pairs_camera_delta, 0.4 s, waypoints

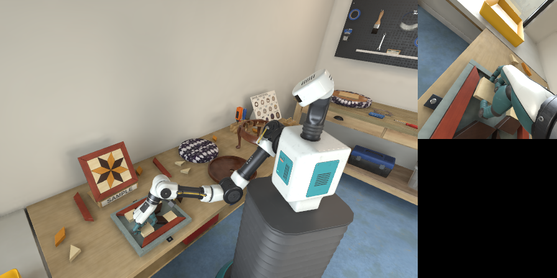R -281 406 989, -6 88 48, -71 30 -63, 31, tips 15 15 110, 16 77 108, 6 45 63, -11 43 56, -22 42 51. Base. Camera 884, 7 -87 -48

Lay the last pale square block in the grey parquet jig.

position x=+1 y=+15 z=+6 grip=-2 thumb thumb_x=+0 thumb_y=+1 thumb_z=+1 index index_x=+0 index_y=+0 index_z=+1 middle middle_x=+0 middle_y=+0 middle_z=+0 ring ring_x=+0 ring_y=+0 ring_z=+0 little little_x=+0 little_y=+0 little_z=+0 | base forward=+0 left=+0 turn_left=+0.0
